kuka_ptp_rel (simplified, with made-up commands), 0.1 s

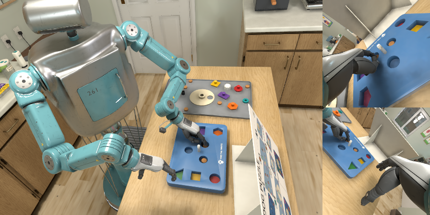R joints 47 13 -31 90 41 -84 -8, 542 -74 162, 0 0 -100, 70 71 0, 96, tips 15 -12 123, 21 106 124, 4 106 125. L joints 38 33 -63 107 7 -97 93, 455 197 28, 2 0 -100, -81 -58 -2, 0, tips 33 -78 95, 29 -111 121, 5 -40 64. Torso joints 402. Base. Camera 931 -263 883, -60 41 -68, 66 74 -14

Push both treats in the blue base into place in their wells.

L: PTP_REL {A1 -0.05, A2 0.05, A3 -0.01, A4 0.05, A5 -0.02, A6 0.01, A7 0.03}
